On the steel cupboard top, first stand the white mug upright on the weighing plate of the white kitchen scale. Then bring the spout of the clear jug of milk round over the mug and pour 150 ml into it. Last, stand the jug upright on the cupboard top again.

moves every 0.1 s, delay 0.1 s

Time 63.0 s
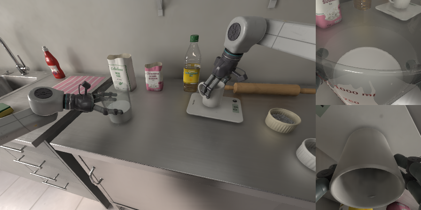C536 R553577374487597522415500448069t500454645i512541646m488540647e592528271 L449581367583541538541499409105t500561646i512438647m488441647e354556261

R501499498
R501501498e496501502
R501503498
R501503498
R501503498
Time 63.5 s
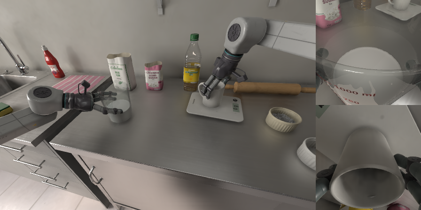C536 R553578373487597522415500448069t500454645i512541646m488540646e591527271 L449580366583541538541499409105t500561646i512438647m488441647e354556261

R501505498
R500497498
hold
hold
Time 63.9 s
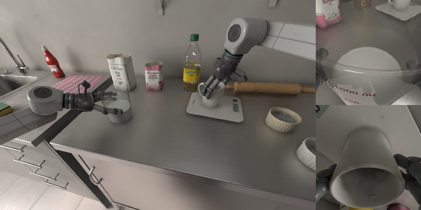C536 R553578373486597522415500447069t500454645i512540646m488540646e592527271 L449580366583541538541499409105t500561646i512438647m488441647e354556261

hold
hold
hold
R501498498t500518498i500485498m500485498
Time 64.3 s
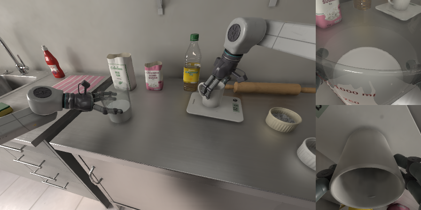C536 R553578373486597522415500447069t500454645i512540646m488540646e592527271 L449580366583541538541499409105t500561646i512438647m488441647e354556261

R501497498t500499500i500499500m500499500
Ri500501500m500501500
R501495498t500499500i500502500m500502500 L501497498
R501491497t500499500i500502500m500502500 L501493498
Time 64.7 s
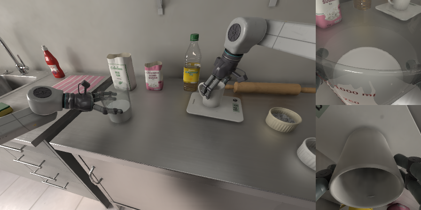C536 R553578373486597522415500448074t500452645i512542647m488542647e592527271 L449580366583541538541499409105t500561646i512438647m488441647e354556261

R501485497t500498500i500502500m500502500 L502487498
R502475496t500492500i500509500m500510500 L506478497500501500500
R504465495t500488500i500514500m500514500 L512474495500502500500
R512460492t500492500 L524474491501504500500
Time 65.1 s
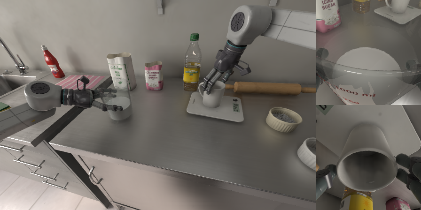C536 R554567372486597522415500448090t500444645i512550647m488551647e591523269 L451574365584541536540499408105t500561646i512438647m488441647e354555262

R522458488t500498500 L538478487501507500500
R534465484i500502500 L548486485500509500500
R543476482 L551494484500509500500
R547482481 L553497484500509500500
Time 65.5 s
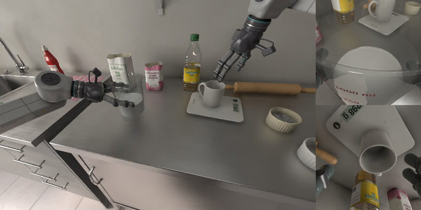C536 R564554368486597522415500448098t500442645i512557647m488557647e594519266 L467569361587541528530500405105t500561646i512438647m488441647e357551269

R548482479 L553497483500509500500
R547482479 L552497483500509499500
R547482479 L552497483500509499500
R547482479e514497486 L553497483500509500500e529490534
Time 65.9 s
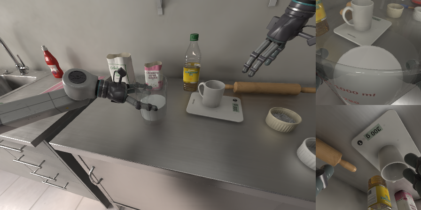C536 R584547360486597522415500448098t500442645i512557647m488557647e605516257 L490569353590541515517499401105t500561646i512438647m488441647e364547280

R548483480e512497487 L553497483500509500500e530488533
R548482480 L553497484500510500500e535489533
R548482480 L552496484498510500500
R544484481 L550495484494509502500
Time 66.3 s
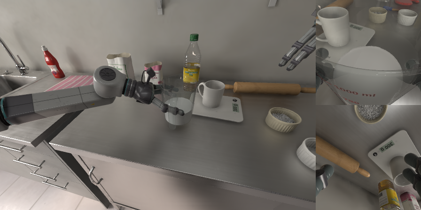C536 R605540352486597522415500447098t500442645i512557647m488557647e612515250 L513569347591541502502499400105t500561646i512438647m488441647e377543294

R539486482 L547496486489508504500
R532487485 L538493490486506506500e543485523
R525489488 L526492494484504508500e538482516
R516492491 L513490498483502508500e532485512
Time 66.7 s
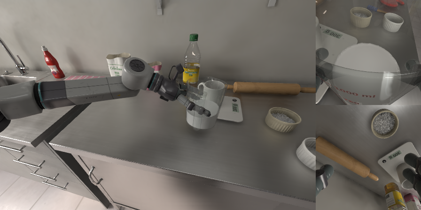C536 R620535345486597522415500447098t500442645i512557647m488557647e615514246 L531568341587547484492481402105t500561646i512438647m488441647e394538305

R509493493 L505490502483500508500t500464499m500530500e524489507
R503497496 L500491504484499508500e523491507
L501490506484500508500e525493507
L502490506486500507500e526495508
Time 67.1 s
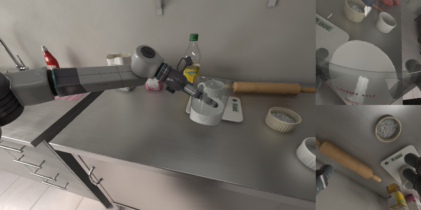C536 R625533344486597522415500447098t500442645i512557647m488557647e615514245 L534565342581552471496456410105t500561646i512438647m488441647e404532309

L503493506488500506500e523498506
R499498498 L502493506490500504500e521500506
L501495505492500504500e519501505
L500495503494500503500e515502504
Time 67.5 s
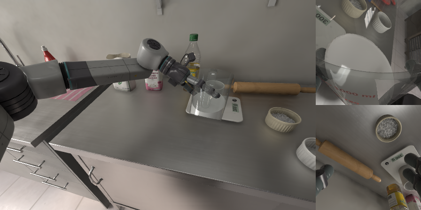C536 R625533344486597522415500448098t500442645i512557647m488557647e615514245 L535563345576552461500441419105t500561646i512438647m488441647e413530310

L500496501e511502503
L499497500498500500500e507500501
L499497499499499500500e506500502
hold
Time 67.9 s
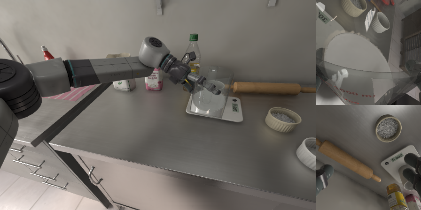C536 R625533344486597522415500448098t500442645i512557647m488557647e615514245 L536562346575552459501437423105t500561646i512438647m488441647e416529311

hold
hold
hold
R497499498 L497497499
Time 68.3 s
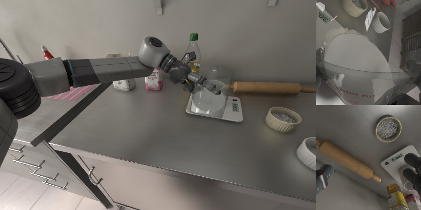C536 R625533343486597522415500448098t500442645i512557647m488557647e615514245 L536562346575552459502437422105t500561646i512438647m488441647e416529311

R496499498 L496497499
hold
hold
hold
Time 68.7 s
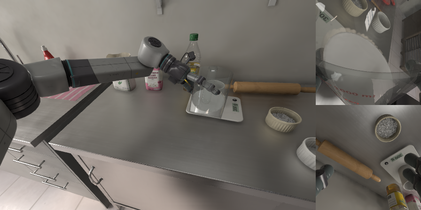C536 R624533343486597522415500448098t500442645i512557647m488557647e615514245 L535562346575552459502437422105t500561646i512438647m488441647e415529311

hold
hold
hold
hold
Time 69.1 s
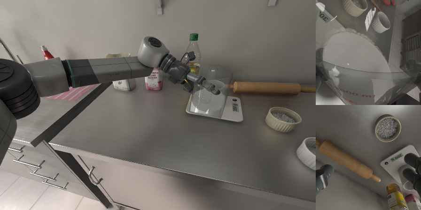C536 R624533343486597522415500448098t500442645i512557647m488557647e615514245 L535562346575552459502437422105t500561646i512438647m488441647e415529311

hold
hold
L499497499499500500500
L499497500498500501500
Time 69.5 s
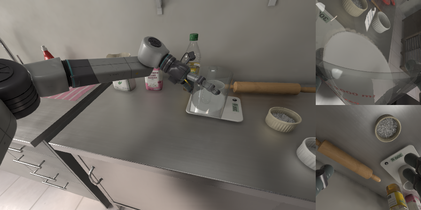C536 R624533343486597522415500448098t500442645i512557647m488557647e615514245 L535562346575552459502437422105t500561646i512438647m488441647e415529311

L500496502496500502500
L501494503494500503500
L501494502493501503500
L500494502494500503500
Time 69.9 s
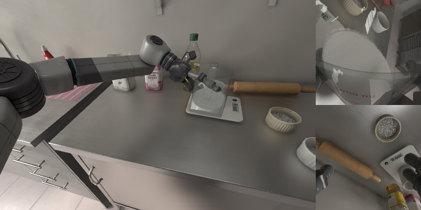C536 R624533343486597522415500448098t500442645i512557647m488557647e615514245 L536561347573552456504432427105t500561646i512438647m488441647e419529311

L499495502494500503500
L500494501494500502500
L500495501495500502500
L500495502496500502500
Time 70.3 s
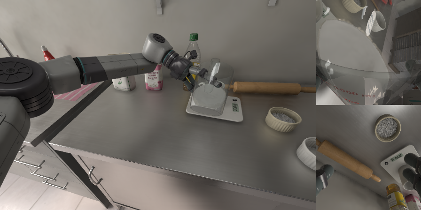C536 R624533343486597522415500448098t500442645i512557647m488557647e615514245 L537560348571550451506426433105t500561646i512437647m488441647e423529312

L500495501496500502500
L499495501496500502500
L499495500497500501500
L499495500497500501500
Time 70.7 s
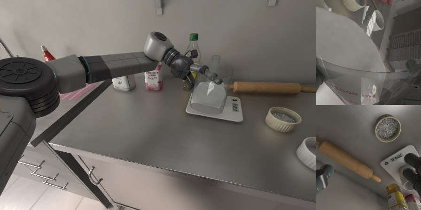C536 R624533343486597522415500448098t500442645i512557647m488557647e615514245 L537559349569550448509423437105t500561646i512437647m488441647e427530313

L499495499497500501500
L498496500498500501500
L498497499
R498498498 L499496499499500501500
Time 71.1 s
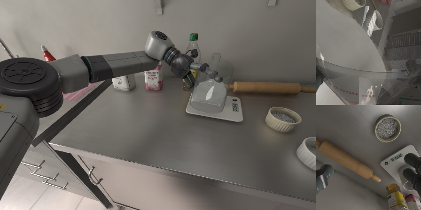C536 R624533343486597522415500448098t500442645i512557647m488557647e615514245 L537558350568549446510421440105t500561646i512437647m488441647e428530313

hold
L499497499499500500500
hold
hold
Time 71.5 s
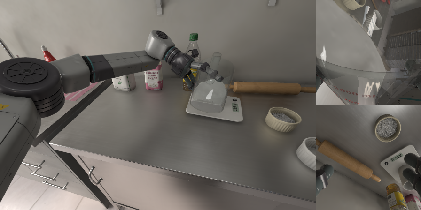C536 R624533343486597522415500448098t500442645i512557647m488557647e615514245 L537558350568549446511420441105t500561646i512437647m488441647e429530313

L498497498
hold
hold
L498497499
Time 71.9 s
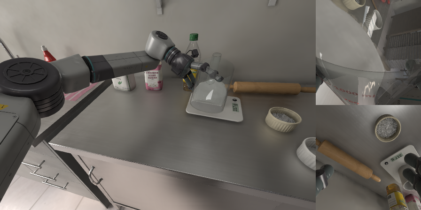C536 R624533343486597522415500448098t500442645i512557647m488557647e615514245 L537558350568549446511420441105t500561646i512437647m488441647e429530313

hold
hold
hold
L499497499499500500500
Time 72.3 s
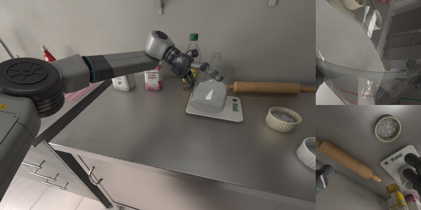C536 R624533343486597522415500448098t500442645i512557647m488557647e615514245 L537558350568549446511420441105t500561646i512437647m488441647e429530313

L499496499
L498496499498500501500
L498496499
hold
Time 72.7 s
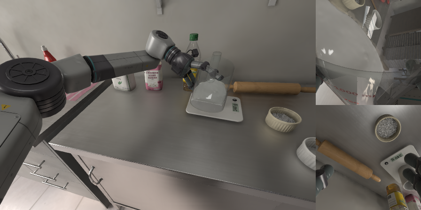C536 R624533343486597522415500448098t500442645i512557647m488557647e615514245 L537557350568549445511419443105t500561646i512437647m488441647e430531313

L499496499499500500500
L498496499498500500500
hold
L499497499499500501500
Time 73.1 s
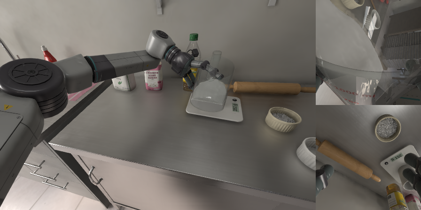C536 R624533343486597522415500448098t500442645i512557647m488557647e615514245 L537557350567548444511418444105t500561646i512437647m488441647e431531313

hold
hold
hold
hold
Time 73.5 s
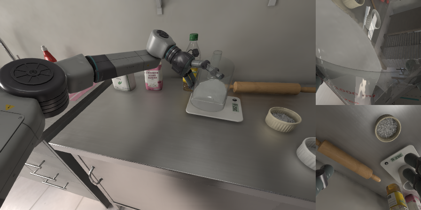C536 R624533343486597522415500448098t500442645i512557647m488557647e615514245 L538557350567548443512418445105t500561646i512437647m488441647e432531313

hold
hold
hold
hold
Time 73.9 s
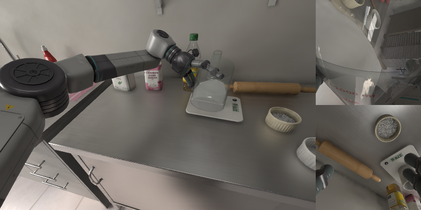C536 R624533343486597522415500448098t500442645i512557647m488557647e615514245 L538557350567548443512418445105t500561646i512437647m488441647e432531313

hold
L498497499499500500500
hold
L498497499499500500500
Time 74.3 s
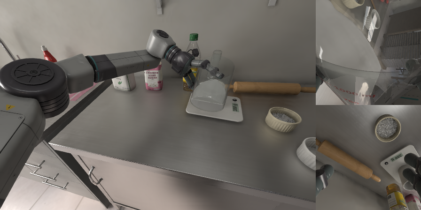C536 R624533343486597522415500448098t500442645i512557647m488557647e615514245 L538557350567548443512417445105t500561646i512438647m488441647e432531313

hold
L499496499499499501500
hold
L499497499499500500500
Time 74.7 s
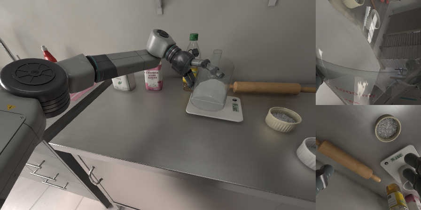C536 R624533343486597522415500448098t500442645i512557647m488557647e615514245 L538556350567548443514417446105t500561646i512438647m488441647e433531313

L498498499
hold
hold
hold
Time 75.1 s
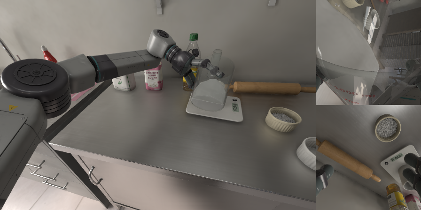C536 R624533343486597522415500448098t500442645i512557647m488557647e615514245 L538556351567547442513416447105t500561646i512438647m488441647e433531313

hold
hold
hold
hold
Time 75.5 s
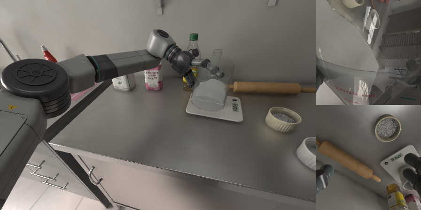C536 R624533343486597522415500448098t500442645i512557647m488557647e615514245 L538556351567547442513416447105t500561646i512438647m488441647e433531313

hold
hold
hold
hold
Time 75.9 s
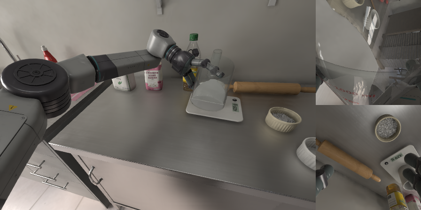C536 R624533343486597522415500448098t500442645i512557647m488557647e615514245 L538556351567547442513416447105t500561646i512438647m488441647e433531313

hold
hold
hold
hold
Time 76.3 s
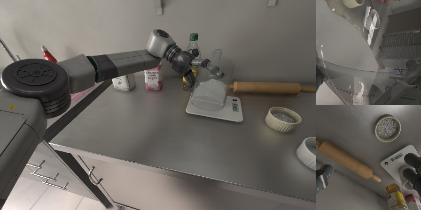C536 R624533343486597522415500448098t500442645i512557647m488557647e615514245 L538556351567547442513416447105t500561646i512438647m488441647e433531313

hold
hold
hold
hold
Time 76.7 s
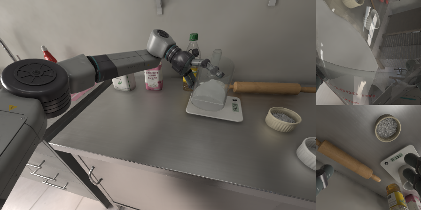C536 R624533343486597522415500448098t500442645i512557647m488557647e615514245 L538556351567547442513416447105t500561646i512438647m488441647e433531313

hold
hold
hold
hold
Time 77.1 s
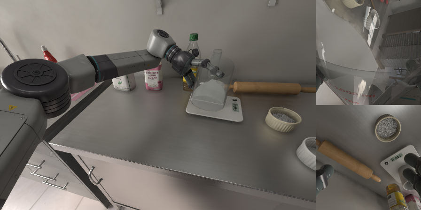C536 R624533343486597522415500448098t500442645i512557647m488557647e615514245 L538556351567547442513416447105t500561646i512438647m488441647e433531313

L498498498501500500500
L498499497502500499500
L497500496504500498500
L497502496506500497500e495499499
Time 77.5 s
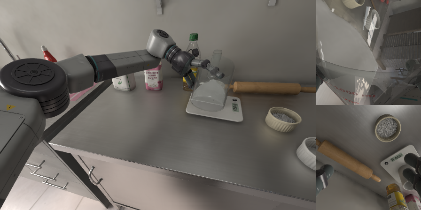C536 R624533343486597522415500448098t500442645i512557647m488557647e615514245 L538557350567548443513417445105t500561646i512438647m488441647e432531313

L496503495508500496500e491498499
L496504495509500495500e488501499
L496505494510500495500e487501499
L495504493512500494500
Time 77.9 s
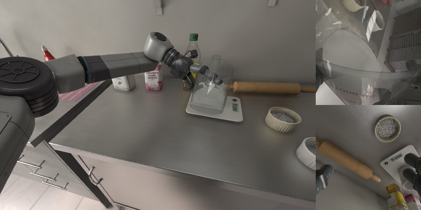C536 R624533343486597522415500448098t500442645i512557647m488557647e615514245 L537560349570550450508424435105t500561646i512438647m488441647e426529313

L494504490513500493500
L493505489514500493500
L493504488516500492500
L493504488516500492500
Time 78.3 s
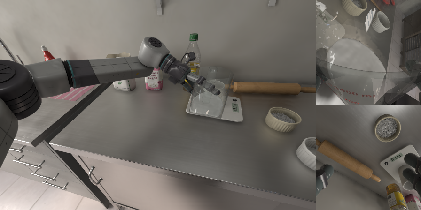C536 R624533343486597522415500448098t500442645i512557647m488557647e615514245 L535562345576552460501439421105t500561646i512438647m488441647e416529311

L493505488516500492500e477504494
L494504490516500492500
L495504492517500492500
L496504493517500492500
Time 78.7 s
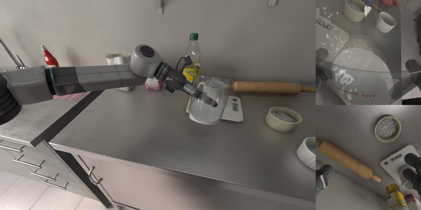C537 R624533343486597522415500448098t500442645i512557647m488557647e615514245 L533565341582551474494461408105t500561646i512438647m488441647e404531308

L494506489516500492500
L491507483515501492500
L487511476512501493500
L486514473509500495500
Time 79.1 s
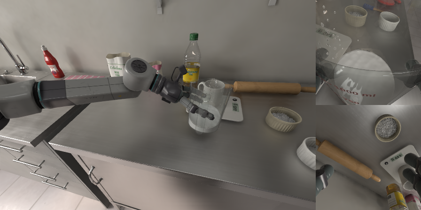C537 R624533343486597522415500447098t500442645i512557647m488557647e615514245 L531569336588545485491485402105t500561646i512438647m488441647e394537305

L489516478507500496500
L494515487505500497500
L497513494503501499500e496517500
L498508498502501500500e500515502
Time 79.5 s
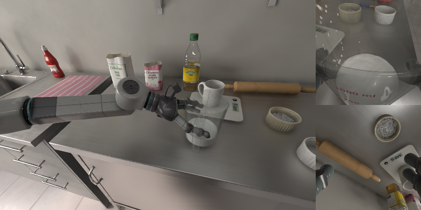C536 R624533344486597522415500448098t500442645i512557647m488557647e615514245 L527577329590542489490496401105t500561646i512438647m488441647e385546302

L499503499e502508502
hold
L500497498500500499500
Lt500465499i500532501m500531500
